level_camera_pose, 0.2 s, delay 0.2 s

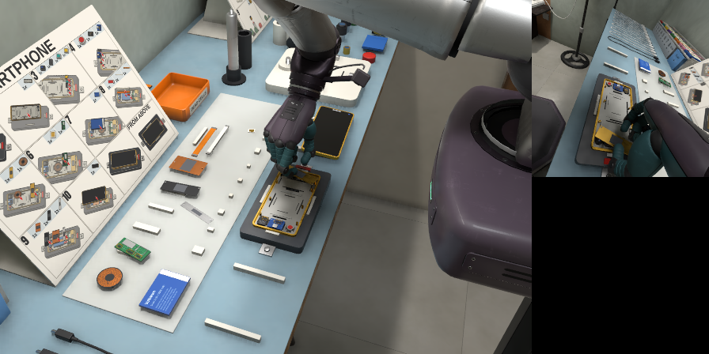R 66 643 743, 12 99 -9, -60 0 -80, 10, tips 17 29 106, 18 65 107, 6 44 74, -10 40 67, -21 39 60. Camera 674, 0 66 75, 100 -1 0
R516661436512599491440500420010t500500500i500500500m500500500r500500500l500500500

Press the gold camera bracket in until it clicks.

R516664436r500500499l500500499
